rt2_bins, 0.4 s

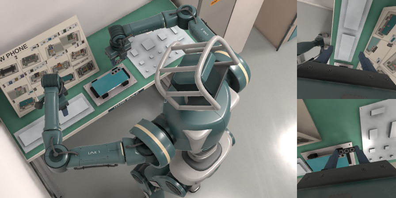R 502 -54 60, 0 -1 -100, -16 -99 1, 51. L 484 301 121, 0 0 -100, 99 -16 0, 80. Base. Camera -268 618 1725, 29 -34 -90, -71 -70 4

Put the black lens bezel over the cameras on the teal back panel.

0 113 156 119 128 128 128 146 128 128 128 128 128 128 69 128 128 128
